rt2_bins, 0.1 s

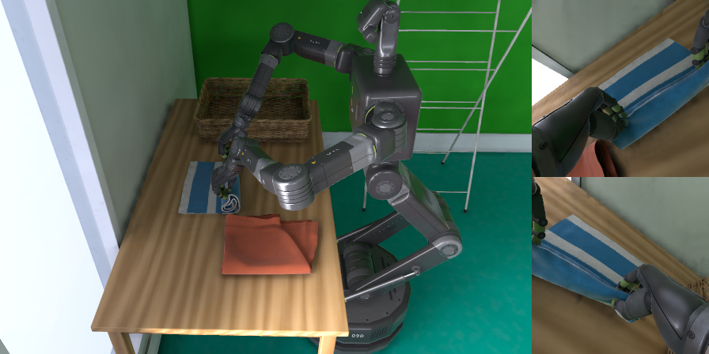R 506 -95 64, -17 13 -98, 99 5 -16, 9, tips 17 37 123, 21 61 126, 5 60 125, -13 57 122, -27 56 110. L 505 103 70, -18 -13 -98, -98 4 17, 0, tips 16 -43 122, 21 -58 126, 4 -56 124, -12 -51 122, -27 -53 110. Base. Camera 346 1301 1080, 2 -78 -62, -100 -2 0

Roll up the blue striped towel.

0 132 128 128 128 136 128 254 128 128 128 128 128 128 128 128 128 127 127 128 128 127 128 132 128 128 130 138 128 255 128 128 128 128 128 128 128 128 128 128 128 128 128 129 128 128 128 128
